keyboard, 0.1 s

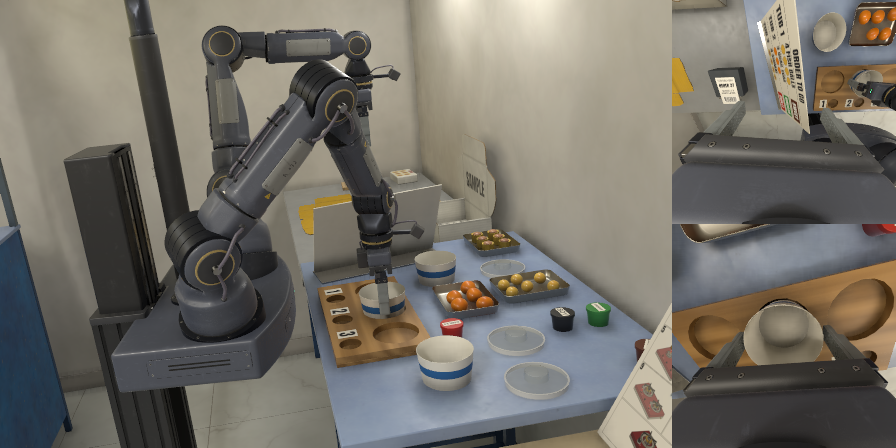R 36 571 1303, 0 100 1, 0 1 -100, 110. L 42 276 1618, 0 100 0, 0 0 -100, 110. Base. Camera 1472, -3 29 96, 99 11 0

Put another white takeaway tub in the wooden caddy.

R> d1 r17 s1 q1
